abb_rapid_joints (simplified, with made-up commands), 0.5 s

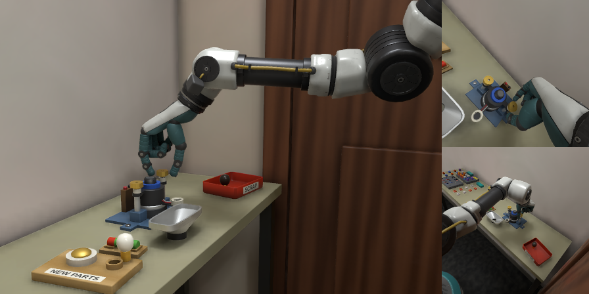R joints 18 33 73 31 -56 0, 518 -492 82, 0 0 -100, 99 -16 0, 17, tips 15 24 124, 15 69 126, 7 43 74, -10 40 66, -21 39 60. Torso joints 452. Base. Camera 412 359 284, -1 -98 -18, -100 1 0
MoveAbsJ [18.0,32.7,72.5,30.6,-56.1,0.1], v10, fine, tool0;
g_MoveTo 17.0;
Set_thumb [14.9,24.3,124.2];
Set_index [15.2,69.1,125.6];
Set_middle [6.6,43.5,73.9];
Set_ring [-9.8,39.9,66.0];
Set_little [-21.0,39.0,60.0];
Set_torso [451.8];
Set_base [0.0,0.0,0.0];

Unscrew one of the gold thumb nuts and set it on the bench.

MoveAbsJ [18.0,32.6,72.4,30.6,-56.0,0.0], v10, fine, tool0;
g_MoveTo 9.9;
Set_thumb [14.9,28.3,124.2];
Set_index [15.2,63.1,125.6];
Set_middle [6.5,43.5,74.0];
Set_ring [-9.9,40.0,66.1];
Set_little [-20.7,39.0,60.0];
Set_base [0.1,-0.1,0.0];
